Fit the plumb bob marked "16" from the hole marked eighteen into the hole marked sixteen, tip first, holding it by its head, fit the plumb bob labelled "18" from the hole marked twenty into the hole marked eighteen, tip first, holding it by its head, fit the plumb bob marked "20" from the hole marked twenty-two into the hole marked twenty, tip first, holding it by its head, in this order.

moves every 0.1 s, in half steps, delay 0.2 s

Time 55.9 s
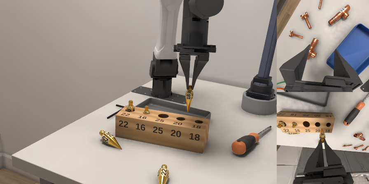C520 R536571451502595470599495491008 L622582392456589485504519598075

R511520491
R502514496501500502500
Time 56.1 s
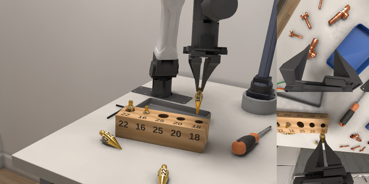C520 R540572450503596471600495492008 L622582392456589485504519598075

hold
hold
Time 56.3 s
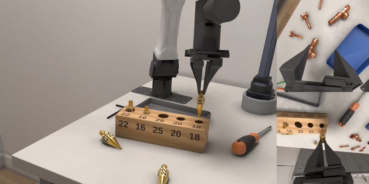C520 R541573450503596471600495492008 L622582392456589485504519598075

R499520503504500499500
R499534506508500497500
R501550504
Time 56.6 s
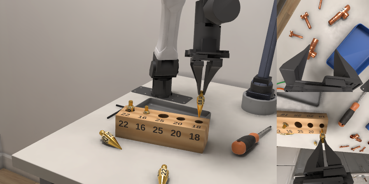C520 R541573450503596471600495492008 L622582392456589485504519598075

R500558500
R498558497
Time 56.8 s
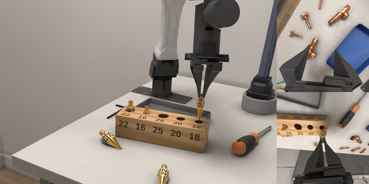C520 R541576450504596473600494492008 L622582392456589485504519598075

R498554497502500499500
R496546498
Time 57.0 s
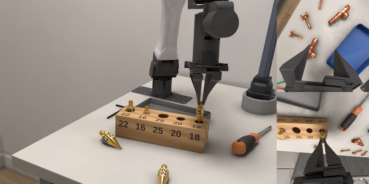C520 R541581451504596474599494492008 L622582392456589485504519598075

R497538499
R497526499
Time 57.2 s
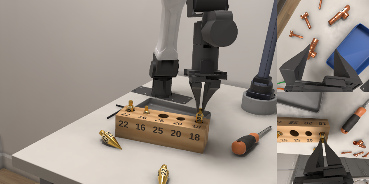C520 R541585450504596474599494492008 L622582392456589485504519598075

hold
hold
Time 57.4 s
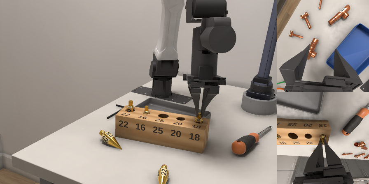C520 R541588450504596474599494492008 L622582392456589485504519598075

R499514498503500501518
hold
hold
